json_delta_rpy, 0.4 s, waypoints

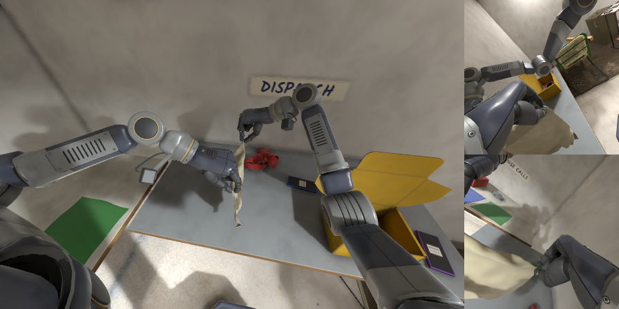R 593 55 329, 5 31 -95, 14 94 32, 0, tips 14 33 124, 17 47 124, 7 45 62, -10 43 56, -22 42 51. L 369 58 327, 2 -30 -95, -6 95 -30, 0, tips 15 -47 123, 16 -62 125, 7 -45 63, -10 -43 56, -22 -42 51. Base. Head 10 42. Camera 115 6 684, 73 13 -67, 17 -98 -1

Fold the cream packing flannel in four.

{"right": {"position": {"x": 1.6, "y": 9.2, "z": -1.4}, "rotation": {"roll": -0.4, "pitch": 0.1, "yaw": 0.0}, "thumb": {"thumb_x": 1.5, "thumb_y": 10.5, "thumb_z": -3.0}, "index": {"index_x": 1.6, "index_y": -9.2, "index_z": -3.6}, "middle": {"middle_x": 0.0, "middle_y": -0.4, "middle_z": 0.3}, "ring": {"ring_x": -0.1, "ring_y": 0.2, "ring_z": -0.2}, "little": {"little_x": 0.5, "little_y": -0.2, "little_z": 0.2}}, "left": {"position": {"x": 1.8, "y": 9.2, "z": -1.1}, "rotation": {"roll": -0.4, "pitch": 0.1, "yaw": 0.0}, "thumb": {"thumb_x": 1.3, "thumb_y": -5.8, "thumb_z": -2.2}, "index": {"index_x": 1.0, "index_y": 7.0, "index_z": -1.9}, "middle": {"middle_x": 0.0, "middle_y": -0.1, "middle_z": 0.0}, "ring": {"ring_x": -0.1, "ring_y": 0.4, "ring_z": -0.4}, "little": {"little_x": 0.4, "little_y": 0.0, "little_z": -0.1}}, "base": {"forward": 17.9, "left": 81.7, "turn_left": 0.0}}
